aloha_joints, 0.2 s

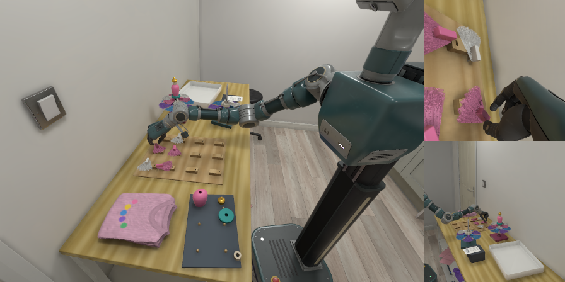R joints 37 32 -19 69 31 -52 -31, 708 -356 47, 25 -40 -88, 89 45 5, 9, tips 15 30 125, 16 64 126, 6 43 74, -10 41 66, -22 39 59. Torso joints 705. Base. Camera 526 435 634, -10 -79 -60, -99 11 2
[0.652, 0.564, -0.324, 1.201, 0.534, -0.915, -0.540, 0.09, 0.015, 0.030, 0.125, 0.016, 0.064, 0.126, 0.006, 0.043, 0.074, -0.010, 0.041, 0.066, -0.022, 0.039, 0.059, 0.705, 0.000, 0.000, 0.000]

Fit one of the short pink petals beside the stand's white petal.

[0.644, 0.558, -0.326, 1.182, 0.533, -0.890, -0.547, 0.09, 0.015, 0.031, 0.124, 0.015, 0.064, 0.125, 0.006, 0.043, 0.074, -0.010, 0.040, 0.066, -0.021, 0.039, 0.060, 0.706, 0.000, 0.000, 0.000]
